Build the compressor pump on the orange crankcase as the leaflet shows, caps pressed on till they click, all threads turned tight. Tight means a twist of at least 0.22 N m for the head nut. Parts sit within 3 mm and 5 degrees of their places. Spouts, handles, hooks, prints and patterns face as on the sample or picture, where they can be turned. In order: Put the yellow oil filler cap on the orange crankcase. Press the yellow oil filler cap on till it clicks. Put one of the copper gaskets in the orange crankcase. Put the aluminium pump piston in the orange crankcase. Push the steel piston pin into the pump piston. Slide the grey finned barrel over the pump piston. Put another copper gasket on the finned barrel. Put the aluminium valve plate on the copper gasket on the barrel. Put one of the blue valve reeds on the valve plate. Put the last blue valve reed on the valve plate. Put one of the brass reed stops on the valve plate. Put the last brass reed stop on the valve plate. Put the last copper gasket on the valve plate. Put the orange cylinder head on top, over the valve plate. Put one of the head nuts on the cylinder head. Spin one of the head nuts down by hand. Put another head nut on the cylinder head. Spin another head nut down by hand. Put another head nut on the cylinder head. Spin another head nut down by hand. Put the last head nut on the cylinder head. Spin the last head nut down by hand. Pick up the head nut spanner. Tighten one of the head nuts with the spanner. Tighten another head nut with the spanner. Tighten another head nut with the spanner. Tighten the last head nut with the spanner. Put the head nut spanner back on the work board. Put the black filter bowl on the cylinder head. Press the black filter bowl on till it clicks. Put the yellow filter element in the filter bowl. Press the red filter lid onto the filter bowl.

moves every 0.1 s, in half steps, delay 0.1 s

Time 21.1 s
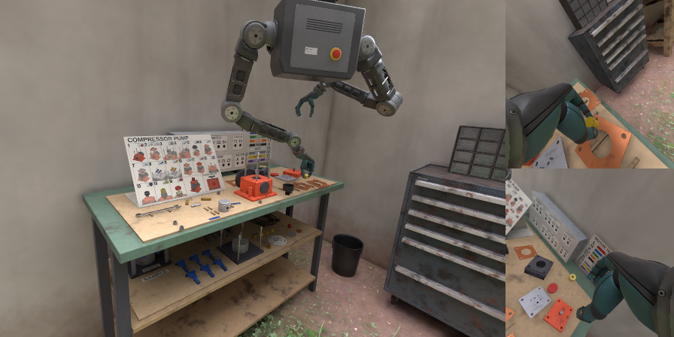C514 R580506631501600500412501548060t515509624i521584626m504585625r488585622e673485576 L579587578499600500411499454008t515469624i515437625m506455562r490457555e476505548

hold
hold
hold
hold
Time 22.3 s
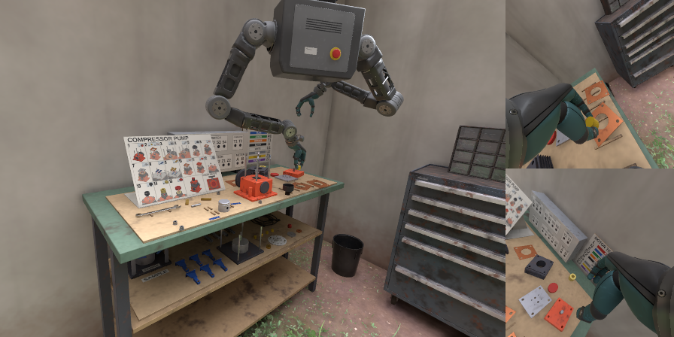C514 R580506631501600500412501548060t515509624i521584626m504585625r488585622e673485575 L562571567499600500435499424008t515469624i516437625m506455562r490457555e463503525

L429432446500450502500t502476491i504524490e462460411
L427432446502450502500t503474490i504526489
L425434444502450502500
L425436444500450502500
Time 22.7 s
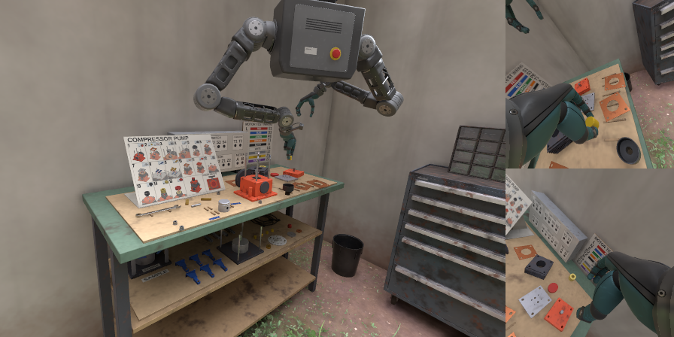C514 R580506631501600500412501548060t515509624i521584626m504585625r488585622e673485575 L548556556498600500465499406007t515468624i518437625m506455562r490457555e454494507

L425440442500450502500
L426442440500448502500e465442449
L422450438500448502500
L420460438500446502500t507474490
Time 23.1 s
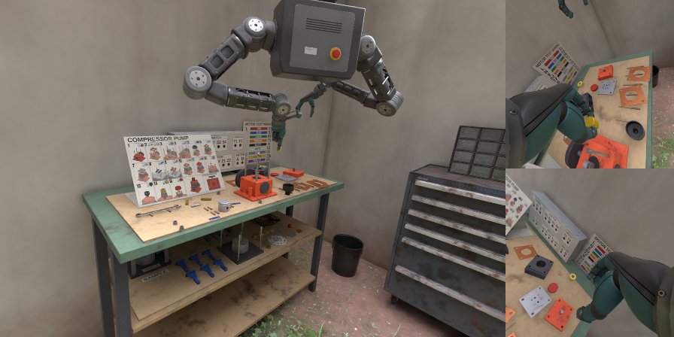C514 R580506631501600500412501548060t515509624i521584626m504585625r488585622e673485575 L530543543498600500504500400007t513468624i519437625m506455562r490457555e445479492

L418474434500444502500
L416484432502442502500
L414496432500442502500
L416510434500444502500
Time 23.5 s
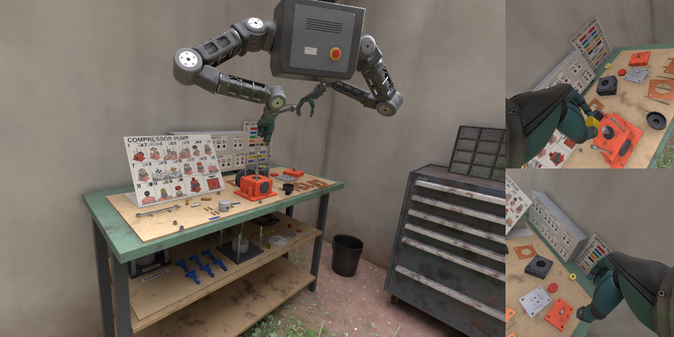C514 R580506631501600500412501548060t515509624i521584626m504585625r488585622e673485575 L513539530498600500542501409007t515468624i519437625m506455562r490457555e438467488

L435540448500458502500
L459566467500472502500t507474489e502506502
L478582483500484502500t507477491i500523490e514526502
L486584490500490500500t507476490i501525489
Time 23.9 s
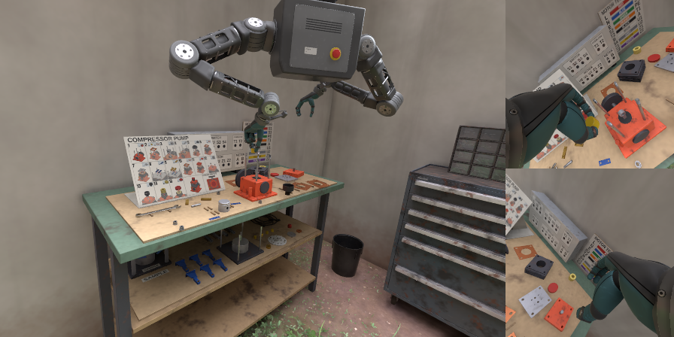C514 R580506631501600500412501548060t515509624i521584626m504585625r488585622e673485575 L503548522498600500561501421007t516468624i519437625m506455562r490457555e437464487

L490586492498494500500t505474490
L490586494498494500500t501474490
L492586494500494500500t498475490
L492582492500494500500
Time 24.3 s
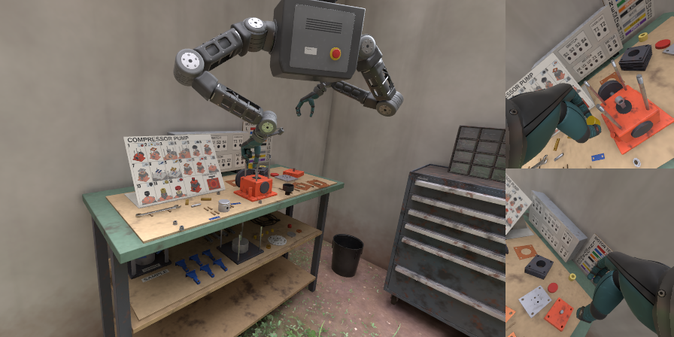C514 R580506631501600500412501548060t515509624i521584626m504585625r488585622e673485575 L501565521498600500565501424006t522468624i515437625m506455562r490457555e441470487

L492576494500494500500
L494564496t497475490
L496546496500498500500
L496528498500498500500e508514506
